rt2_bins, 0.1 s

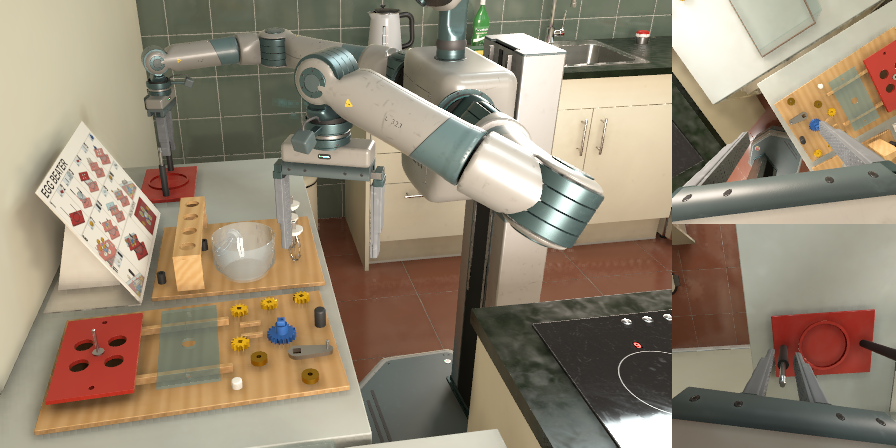R 707 -520 82, -1 0 -100, 25 97 0, 36. L 413 474 264, 0 0 -100, 91 -42 0, 128. Base. Camera 572 1332 743, -17 -87 -46, -98 20 -1

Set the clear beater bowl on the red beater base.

0 128 128 141 128 128 128 184 128 128 128 128 128 128 0 128 128 128
